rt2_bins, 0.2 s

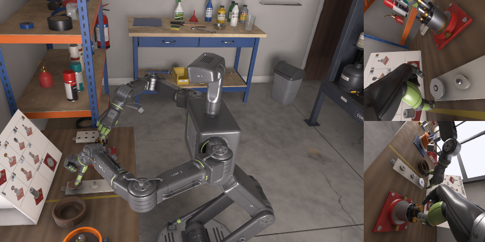R 480 -155 146, 41 -14 -90, 35 94 1, 13, tips 15 27 124, 15 66 126, 7 43 69, -10 40 62, -22 39 56. L 606 29 66, 41 15 -90, -33 94 0, 47, tips 15 -5 125, 15 -89 126, 6 -44 75, -10 -40 66, -22 -39 60. Base. Camera 370 1039 992, -18 -82 -54, -98 17 6

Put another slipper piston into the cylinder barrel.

0 126 125 136 131 139 128 221 128 128 128 128 128 128 128 128 128 128 128 129 128 128 129 128 128 128 128 128 128 131 128 128 128 128 128 128 128 128 128 128 128 128 128 128 128 128 128 128
